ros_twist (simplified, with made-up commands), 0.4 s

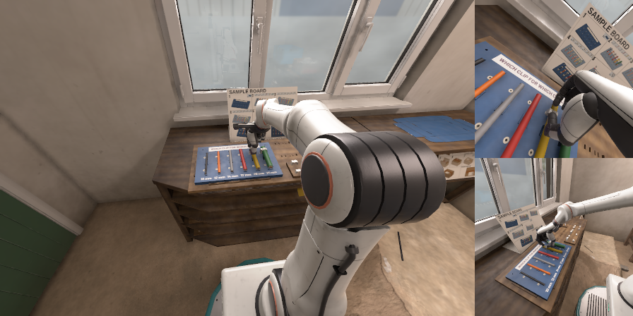R 644 0 65, -4 0 -100, 100 0 -4, 7, tips 24 46 155, 25 87 157, 9 61 102, -14 58 90, -31 57 81. Base. Head -7 42. Camera 24 146 578, 74 -9 -67, -12 -99 0

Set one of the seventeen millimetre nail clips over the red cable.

twist: {linear: {x: -0.057, y: -0.176, z: 0.023}, angular: {x: 0.00, y: 0.00, z: 0.00}}
gripper: {position: 0.007}
thumb: {thumb_x: 0.000, thumb_y: 0.000, thumb_z: 0.000}
index: {index_x: -0.001, index_y: 0.003, index_z: 0.000}
middle: {middle_x: 0.000, middle_y: -0.001, middle_z: 0.005}
ring: {ring_x: 0.000, ring_y: -0.001, ring_z: 0.007}
little: {little_x: 0.001, little_y: 0.001, little_z: 0.007}
cmd_vel: {linear: {x: 0.000, y: 0.000}, angular: {z: 0.000}}
head: {pan: 0.00, tilt: 0.00}
